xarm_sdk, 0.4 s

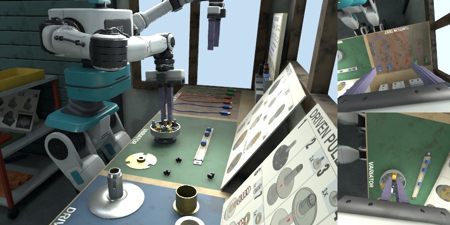R 385 -125 873, 11 -17 -98, 99 3 10, 13. L 460 300 1081, 0 0 -100, 0 100 0, 128. Base. Camera 680 -951 1217, -31 89 -35, 94 33 0
right.set_servo_cartesian([384.9, -125.3, 873.0, 174.0, 10.2, 90.8])
right.set_gripper_position(86)
left.set_servo_cartesian([459.8, 300.3, 1080.8, -180.0, 0.0, 180.0])
left.set_gripper_position(850)
base.move(0.0, 0.0, 0.0)

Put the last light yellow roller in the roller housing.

right.set_servo_cartesian([385.9, -125.2, 869.4, 174.0, 10.2, 88.4])
right.set_gripper_position(0)
left.set_servo_cartesian([459.9, 300.6, 1080.7, -179.9, 0.0, 180.0])
base.move(-0.1, 0.0, 0.0)
